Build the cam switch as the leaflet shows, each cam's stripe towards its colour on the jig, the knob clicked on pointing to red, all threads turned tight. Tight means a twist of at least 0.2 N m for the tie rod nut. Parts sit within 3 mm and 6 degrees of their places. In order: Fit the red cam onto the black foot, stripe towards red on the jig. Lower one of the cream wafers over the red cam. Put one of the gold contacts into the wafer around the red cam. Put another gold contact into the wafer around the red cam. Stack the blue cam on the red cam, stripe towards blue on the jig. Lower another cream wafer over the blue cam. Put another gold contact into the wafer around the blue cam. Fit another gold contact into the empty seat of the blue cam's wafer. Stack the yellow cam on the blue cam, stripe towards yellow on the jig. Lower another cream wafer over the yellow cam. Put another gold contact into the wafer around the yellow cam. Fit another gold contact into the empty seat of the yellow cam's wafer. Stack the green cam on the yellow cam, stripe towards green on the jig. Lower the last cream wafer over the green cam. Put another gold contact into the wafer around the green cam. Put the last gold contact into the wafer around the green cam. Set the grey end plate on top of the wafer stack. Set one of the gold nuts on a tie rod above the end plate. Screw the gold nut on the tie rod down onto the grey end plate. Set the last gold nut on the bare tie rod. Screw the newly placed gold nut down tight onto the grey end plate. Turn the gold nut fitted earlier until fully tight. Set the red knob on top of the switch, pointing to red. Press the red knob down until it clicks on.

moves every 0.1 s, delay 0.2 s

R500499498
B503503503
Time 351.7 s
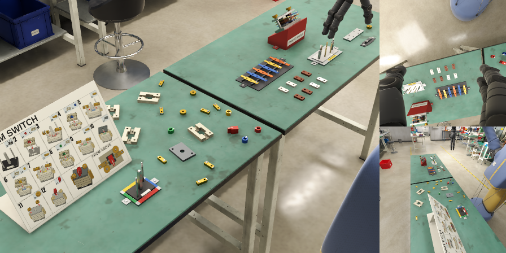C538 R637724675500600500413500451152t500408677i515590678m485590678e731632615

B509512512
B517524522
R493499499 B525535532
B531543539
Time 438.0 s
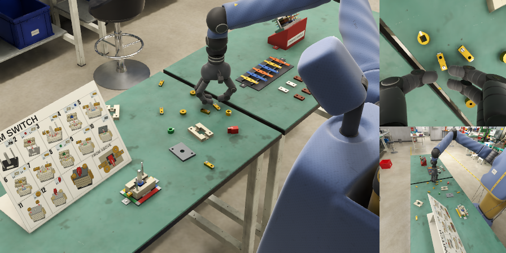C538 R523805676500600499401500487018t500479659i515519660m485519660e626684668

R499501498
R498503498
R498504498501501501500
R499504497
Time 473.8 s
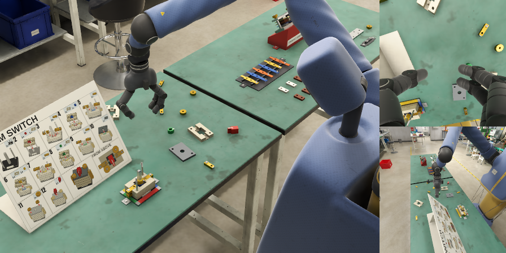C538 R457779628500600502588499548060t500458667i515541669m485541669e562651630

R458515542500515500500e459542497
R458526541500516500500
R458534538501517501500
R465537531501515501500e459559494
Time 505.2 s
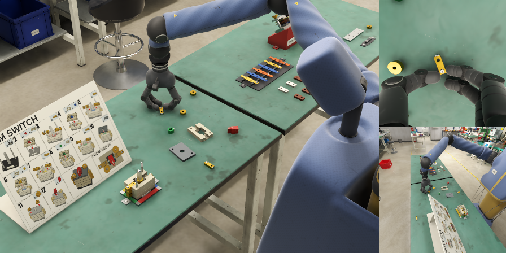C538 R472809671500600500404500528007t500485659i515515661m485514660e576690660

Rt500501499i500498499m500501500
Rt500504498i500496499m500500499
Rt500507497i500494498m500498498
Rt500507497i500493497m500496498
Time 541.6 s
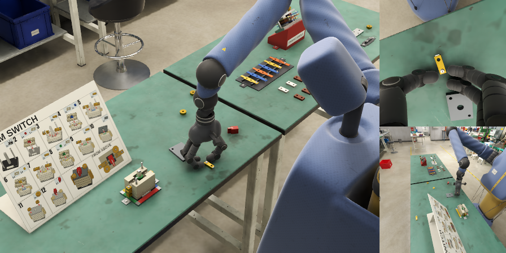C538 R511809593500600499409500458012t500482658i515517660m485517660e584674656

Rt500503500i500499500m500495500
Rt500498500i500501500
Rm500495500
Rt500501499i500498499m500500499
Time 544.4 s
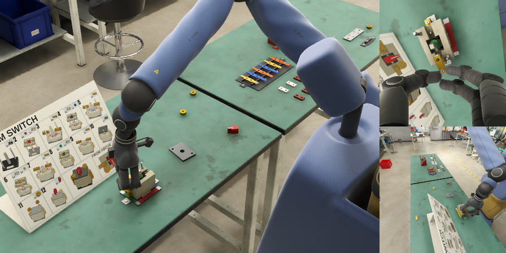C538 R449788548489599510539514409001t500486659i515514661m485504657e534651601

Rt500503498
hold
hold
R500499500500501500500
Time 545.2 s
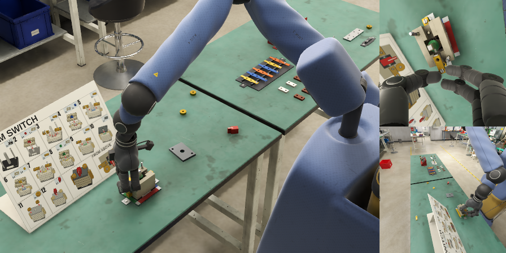C538 R448791549489599510537513408002t500486659i515514661m485507659e533653602

R502500497
R502500498500500499500
R501501499498500498500
R501501500497500497500
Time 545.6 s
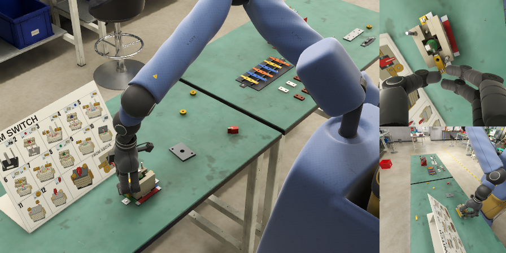C538 R448792548489599510536513408002t500486659i515514661m485507659e532654602

R501501502498500497500
R500501501498501497500
R499501498498500498500
R499501497499500498500
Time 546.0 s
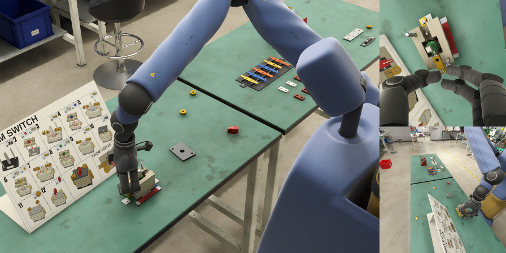C538 R449793549493600507537509407002t500486659i515514661m485507659e532656603

R500501499499500499500
R500501499
hold
hold
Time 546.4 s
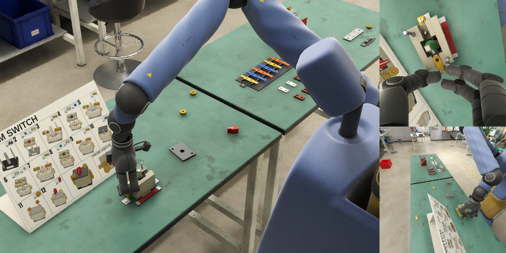C538 R449794548495600504537506407002t500486659i515514661m485507659e531658604

hold
Rt500502499i500497499
R499499498t500499500i500499500
R498498497t500498500i500502500m500502500e498499496
R498496496t500497500i500503500m500503500
R498491496t500495500i500506500m500506500
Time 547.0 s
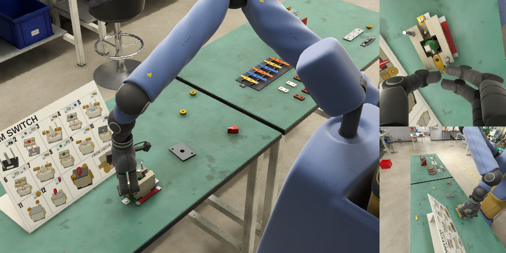C538 R448794548495600504537506407002t500486659i515514661m485507659e531658604

R497487495t500495500m500510501
R498486498
R500486502500501499500i500501499
R502476513500502500500i500500499
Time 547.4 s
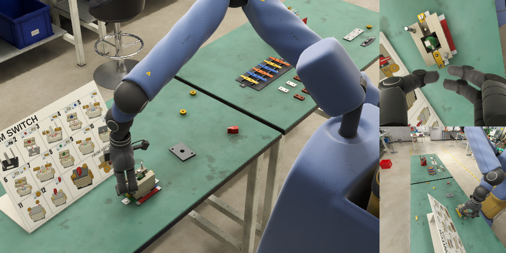C538 R447791547495600504536506407013t500481659i515519661m485513659e531656602

R504464524500503500500m500501500e522481510
R506464539500504500500e528481516
R507474550500504499500e528488521
R507487557500501499500e525496524
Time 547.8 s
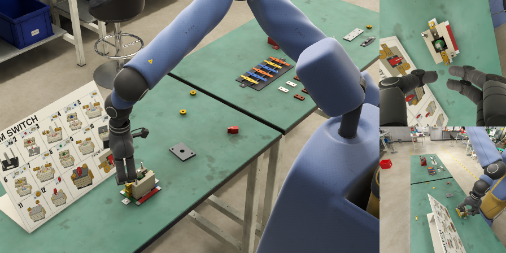C538 R447781552495600504534506406017t500479659i515519660m485518660e537650604

R505495559500498499500e522500524
R504499560500493499500e519501521
R502499559501489499500
R497498559501486499500
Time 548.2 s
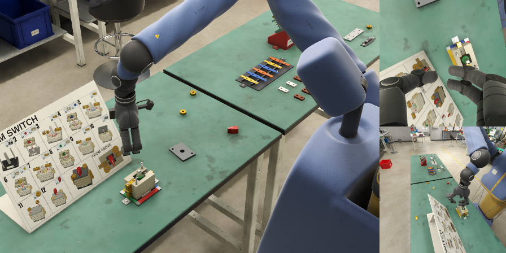C538 R450774576496600503533505406017t500479659i515519660m485519660e549647614

R491499557500486499500
R483500556500486499500e495506502
R477500554500487499500e487507495
R471498551501487499500e480515495
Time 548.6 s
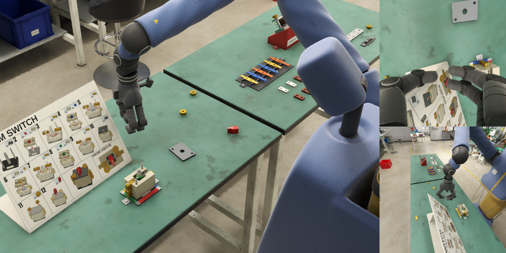C538 R450774602497600502550503413017t500479659i515519660m485519660e555647621

R469498550501487499500e475527501
R467500550500489499500e470536503
R467500549500493500500e467541502
R470500543501496500500e466536493
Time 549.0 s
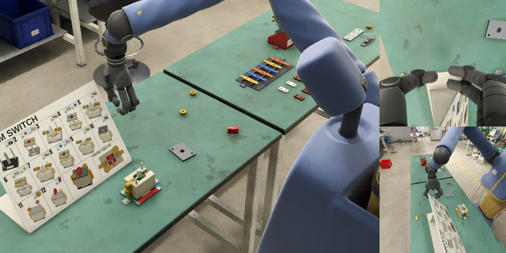C538 R438773626499600500566501425017t500479659i515519660m485519660e548653620

R475499537e466529486
R482498524502501500500e473525488
R489499514e480523494
R496499506e487515497
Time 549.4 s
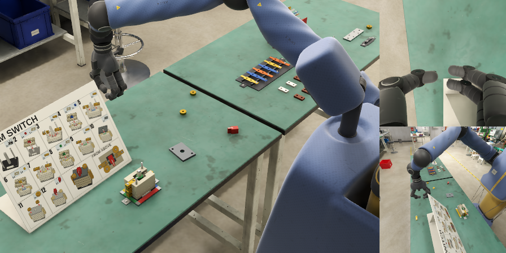C538 R426774646500600499572499430017t500479659i515519660m485519660e535667618

R499499500
hold
hold
hold
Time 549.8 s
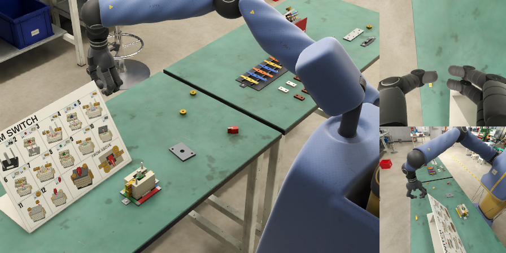C538 R423774650500600500571500429017t500479659i515519660m485519660e531672617

hold
hold
R500499498
hold
hold
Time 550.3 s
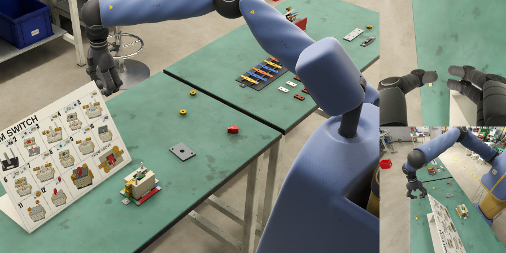C538 R423774650500600500571500429017t500479659i515519660m485519660e531672617

hold
B502503500
B509513499
B518527499
B525537498
B528542498
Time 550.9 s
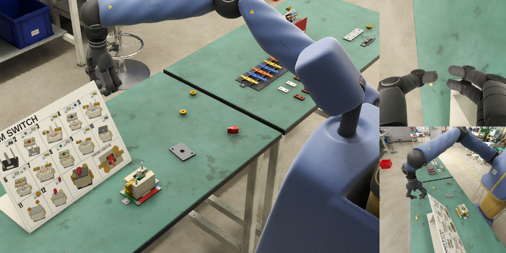C538 R421773650499600500571501429017t500479659i515519660m485519660e528672616

B527542499
B523535499
B516523499
B507510500
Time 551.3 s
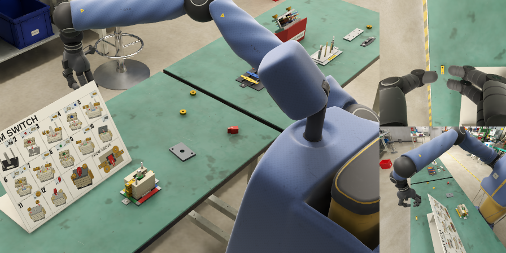C538 R400775647500600500570500429017t500479659i515519660m485519660e508672613

hold
hold
hold
hold
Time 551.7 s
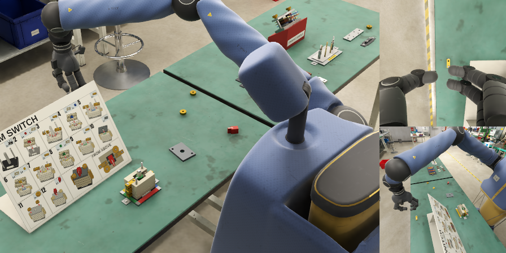C538 R394773646500600500570500429017t500479659i515519660m485519660e502671613

hold
hold
hold
R499499494500504500500
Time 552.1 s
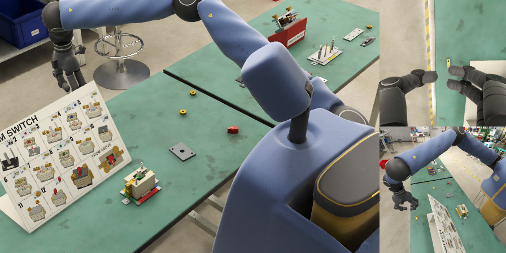C538 R394774646500600500570500429017t500479659i515519660m485519660e502672612

R497501488500508500500
R494508479500514500500
R493517474500519500500
R495528477500517500500
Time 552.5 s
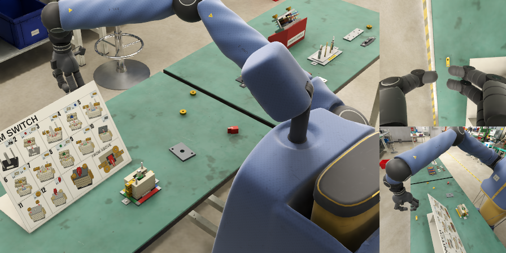C538 R393774644500600500566500425017t500479659i515519660m485519660e501672612

R497534485500511500500
R499538492500505500500
R500539496
R500536499
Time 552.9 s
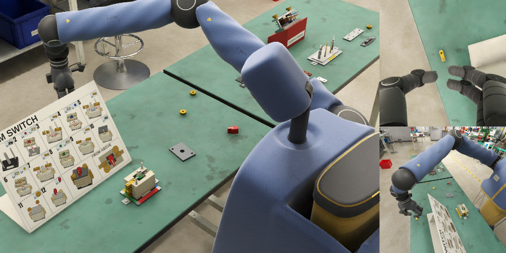C538 R391785636500600500547500412017t500479659i515519660m485519660e500680615

R500529499
R501519499
R501511499
hold
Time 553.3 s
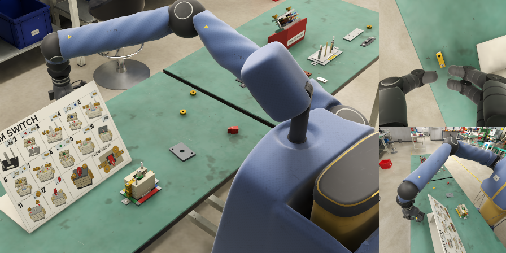C538 R391801635500600500546500411017t500479659i515519660m485519660e498689618

R500500498
hold
hold
hold
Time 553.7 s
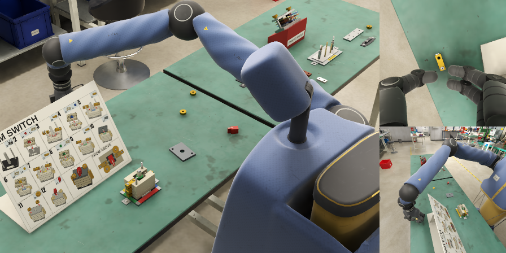C538 R391804635500600500546500411017t500479659i515519660m485519660e498691619

hold
R500498499
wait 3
R500500499
R500502499
R501504499
R501504498
R500504498
